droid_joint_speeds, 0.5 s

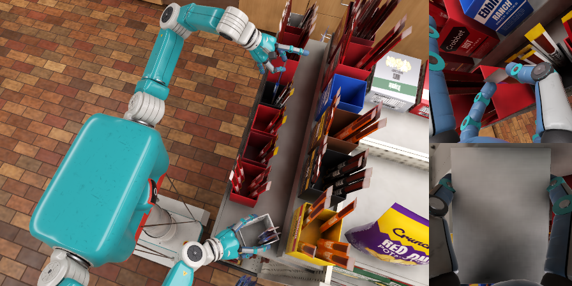R joints 117 50 -103 122 38 -40 52, 481 0 66, 67 55 -50, -17 77 61, 111, tips 0 -63 125, 62 0 125, 0 61 125, -62 0 125. L joints 133 112 -94 111 -91 80 -60, 423 497 252, 76 15 -64, 11 -99 -9, 20, tips 0 17 123, 85 0 118, 0 -16 123, -84 0 118. Torso joints 668. Camera 413 -115 974, -13 37 -92, 95 32 -1

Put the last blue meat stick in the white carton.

[0.00, 0.00, 0.00, 0.00, 0.00, 0.00, 0.00, 0.24, 0.002, 0.000, 0.000, 0.000, 0.000, 0.000, 0.000, 0.000, 0.000, 0.000, 0.000, 0.000, 0.02, -0.04, 0.04, -0.08, 0.05, 0.04, -0.06, 0.96, 0.000, 0.000, 0.000, 0.002, 0.000, -0.001, 0.000, 0.000, 0.000, 0.000, 0.000, 0.000, 0.000]
